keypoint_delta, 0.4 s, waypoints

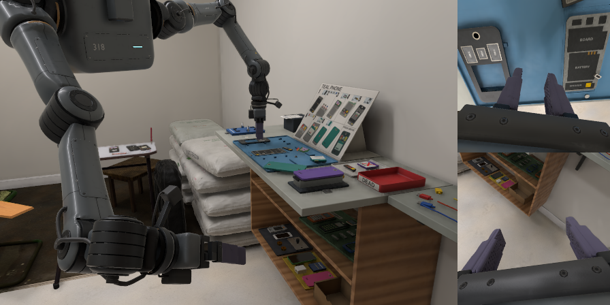R -34 352 524, 59 52 61, 81 -37 -46, 94. L 125 352 1445, 1 100 0, 0 0 -100, 36. Base. Camera 412, -1 28 96, 100 3 0

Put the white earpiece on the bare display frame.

R500500500 L504511389483500513516499491 B500500500
